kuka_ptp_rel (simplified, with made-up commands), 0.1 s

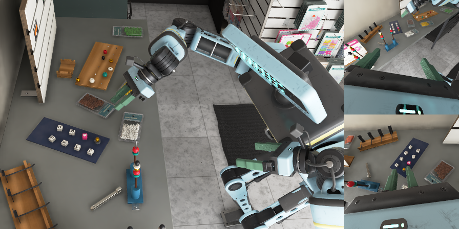R joints 137 39 -78 103 -119 77 54, 670 -159 971, 75 12 -65, 18 -98 2, 24. L joints 115 61 -15 141 103 -84 17, 378 191 1072, 60 -62 -50, -79 -53 -30, 110. Torso joints 231. Base. Camera 830 683 1832, -27 -64 -72, -95 28 11

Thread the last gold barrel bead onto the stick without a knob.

R: PTP_REL {A1 -0.89, A2 2.17, A3 -0.58, A4 0.11, A5 -1.60, A6 -0.73, A7 0.64}
L: PTP_REL {A1 -0.45, A2 0.18, A3 0.16, A4 0.17, A5 -0.06, A6 0.21, A7 -0.10}
SET_torso({t1 1.2})
